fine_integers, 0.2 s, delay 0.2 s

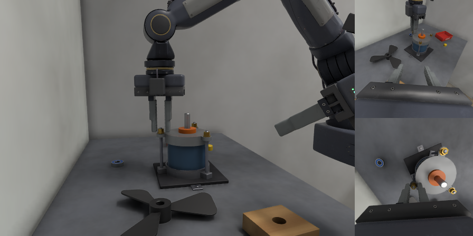R 574 -294 122, 0 0 -100, -86 52 0, 21. L 443 -35 157, 35 -77 -53, -91 -41 0, 56. Base. Camera 790 268 235, -41 -90 -15, -91 42 -1
57356,-29381,12188,15451,-27343,-24,2054,44337,-3524,15718,19882,-12836,11020,5577,0,0,0

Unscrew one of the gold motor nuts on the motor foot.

57331,-29366,12249,6690,-30678,-51,2054,44331,-3528,15721,19879,-12835,11020,5577,-16,2,-1
